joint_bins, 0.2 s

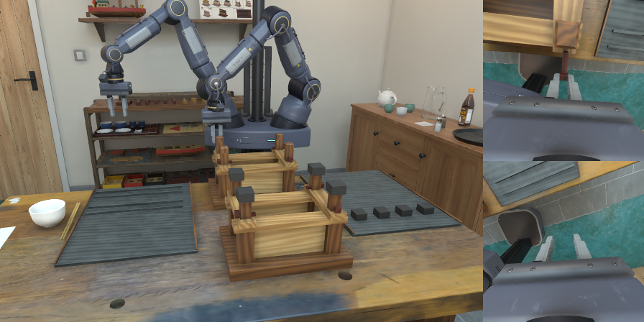R joints 58 6 2 99 -13 59 -51, 248 -554 280, 0 0 -100, -1 -100 0, 40. L joints -54 55 8 99 -23 47 91, 269 -165 180, 0 0 -100, 21 -98 0, 15. Torso joints 567. Base. Camera 1590 -26 562, -94 -3 -34, -3 100 0

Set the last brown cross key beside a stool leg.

128 128 128 128 128 128 128 93 128 131 127 128 127 125 128 0 128 128 128 128
